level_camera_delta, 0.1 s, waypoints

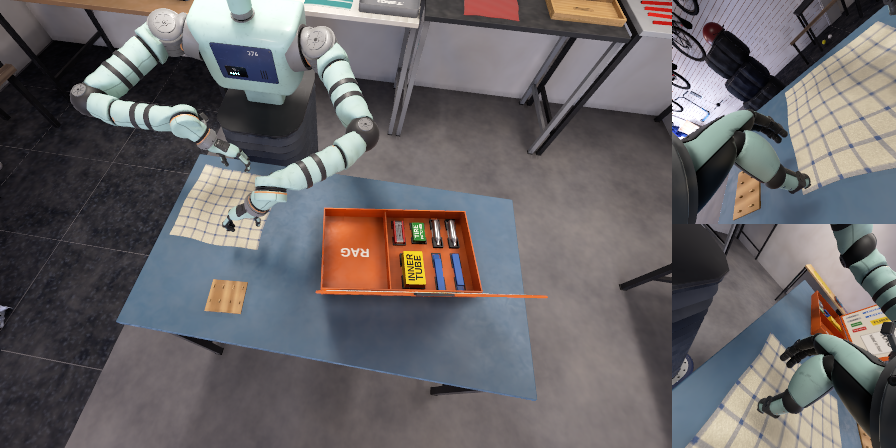R -306 809 670, 2 100 0, 98 -3 -21, 58, tips 12 4 104, 18 75 105, 3 74 105. L -246 801 445, -2 100 0, 99 2 15, 58, tips 13 -5 105, 17 -75 105, 4 -75 105. Base. Camera 879, 2 87 49, 100 -2 0

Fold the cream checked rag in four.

R500499500500501500501t500500500i500500500m500500500 L460500500499515500501t500500500i500500500m500500500 B500500500
